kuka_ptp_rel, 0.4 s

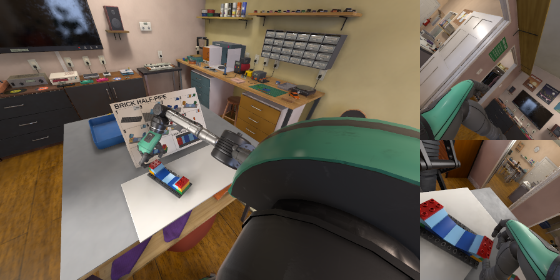R joints 51 34 -30 56 81 -95 -90, 534 -279 67, 0 0 -100, -8 100 0, 32, tips 16 14 109, 16 79 110, 6 43 68, -10 42 59, -22 40 54. L joints -24 12 81 143 95 -53 50, 281 449 426, 84 -54 -2, -53 -82 -22, 96, tips 15 12 123, 21 -106 124, 4 -106 125, -13 -107 122, -28 -104 102. Torso joints 324. Base. Head -51 36. Camera 78 -68 553, 48 -63 -62, -78 -63 4

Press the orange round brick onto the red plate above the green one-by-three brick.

R: PTP_REL {A1 -7.65, A2 7.88, A3 3.89, A4 12.97, A5 3.73, A6 3.89, A7 13.57}
R: GRIP(33.5)
R: SET_index({index_x -1.3, index_y 0.8, index_z 0.2})
R: SET_middle({middle_x 0.0, middle_y 0.6, middle_z 2.9})
R: SET_ring({ring_x 0.1, ring_y -0.6, ring_z 3.5})
R: SET_little({little_x -0.3, little_y -0.2, little_z 2.3})
L: PTP_REL {A1 -0.01, A2 -0.21, A3 -0.10, A4 0.02, A5 0.03, A6 0.00, A7 -0.24}
SET_torso({t1 1.0})
